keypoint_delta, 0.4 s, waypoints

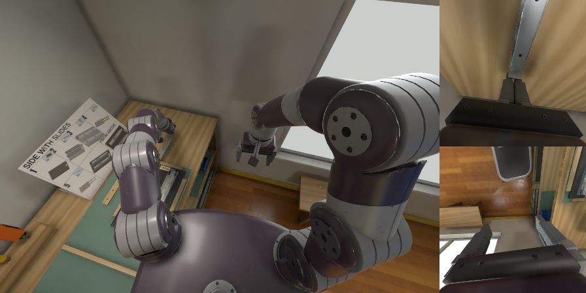R 120 556 317, 0 100 0, -99 0 15, 94. L -282 829 651, 9 94 32, -96 0 27, 6. Base. Camera 888, 0 83 56, 100 0 0

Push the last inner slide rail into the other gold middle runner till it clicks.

R500500499499499501499500501 L484495443484509467493510464 B500500500
